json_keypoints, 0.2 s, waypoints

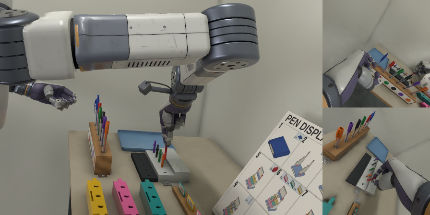R 587 -125 891, 8 -5 -100, 55 84 0, 0, tips 15 38 124, 16 56 124, 6 44 66, -10 42 58, -21 41 53. L 537 261 900, 12 -93 -34, -99 -13 0, 7, tips 18 -31 106, 18 -63 108, 6 -44 74, -10 -41 66, -22 -39 60. Camera -258 -826 1245, 73 64 -23, 68 -73 13
{"right": {"points": [578.1, -118.9, 1010.5, 581.8, -133.2, 891.0, 592.7, -116.4, 891.0], "thumb": [15.4, 38.3, 123.6], "index": [16.2, 56.0, 124.3], "middle": [6.0, 44.1, 65.7], "ring": [-9.6, 41.5, 58.4], "little": [-21.3, 40.9, 52.9]}, "left": {"points": [522.0, 373.1, 940.1, 523.7, 259.4, 899.6, 550.3, 263.0, 899.6], "thumb": [17.6, -31.4, 106.1], "index": [18.0, -62.7, 108.1], "middle": [6.3, -43.6, 73.9], "ring": [-9.9, -40.6, 65.9], "little": [-21.7, -38.7, 59.9]}}

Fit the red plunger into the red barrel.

{"right": {"points": [582.4, -85.4, 1051.5, 586.0, -99.7, 932.0, 597.0, -83.1, 932.0], "thumb": [15.5, 41.9, 122.6], "index": [16.2, 53.4, 123.4], "middle": [6.0, 44.0, 65.4], "ring": [-9.7, 41.0, 58.4], "little": [-21.0, 41.0, 52.8]}, "left": {"points": [522.1, 373.6, 940.0, 523.6, 259.8, 899.6, 550.5, 263.4, 899.5], "thumb": [17.8, -31.0, 106.7], "index": [18.0, -62.9, 108.2], "middle": [6.3, -43.7, 74.0], "ring": [-9.9, -40.7, 66.0], "little": [-21.4, -38.6, 59.8]}}
